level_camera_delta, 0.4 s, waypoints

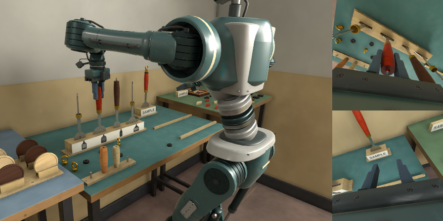R 102 294 1394, -60 50 63, 72 0 69, 42. L -286 276 1062, 0 100 0, 43 0 90, 26. Base. Camera 502, 1 30 95, 100 -4 0

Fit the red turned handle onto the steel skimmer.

R500500500 L500501500500500500516 B500500500
